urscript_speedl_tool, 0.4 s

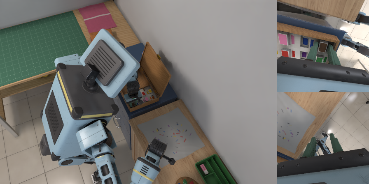R 105 1267 401, 1 100 1, -26 1 -96, 40. L -19 1405 848, 1 100 0, -91 1 -42, 29. Base. Camera 1445, 1 83 56, 100 -1 0

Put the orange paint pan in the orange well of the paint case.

speedl(in_tool([0.000, 0.000, 0.000, 0.00, 0.00, 0.00]), a=5) # right
rq_move(162) # right
speedl(in_tool([-0.024, -0.008, -0.056, 0.00, 0.02, 0.09]), a=5) # left
rq_move(188) # left
set_base([0.000, 0.000, 0.000])
